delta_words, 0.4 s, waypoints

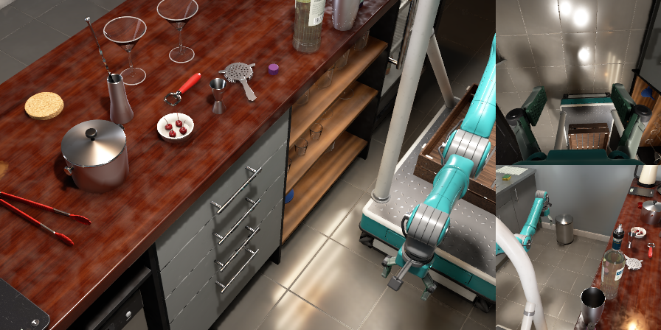R 373 1314 798, -2 100 0, -81 -1 59, 89. Camera 2187, 0 75 66, 100 0 0

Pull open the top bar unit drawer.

R left 67 down 1 away 80 tipnear 1 ccw 1 tipleft 8 close 32
